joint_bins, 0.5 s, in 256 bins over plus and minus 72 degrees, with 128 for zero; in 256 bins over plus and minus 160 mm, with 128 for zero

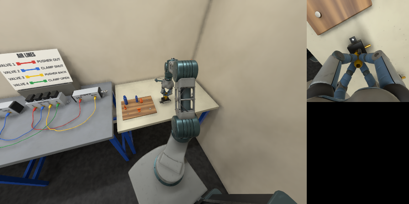R joints 58 -32 31 92 0 57 60, 536 -322 105, 1 0 -100, 8 -100 0, 13, tips 0 -15 157, 17 0 157, 0 17 157, -15 0 156. Torso joints 531. Base. Camera 7 123 742, 58 -34 -74, -50 -86 0

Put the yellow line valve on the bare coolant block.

115 146 125 133 128 126 220 0 128 128 128 128 128 128 128 128 128 128 128 128 128 128 128 128
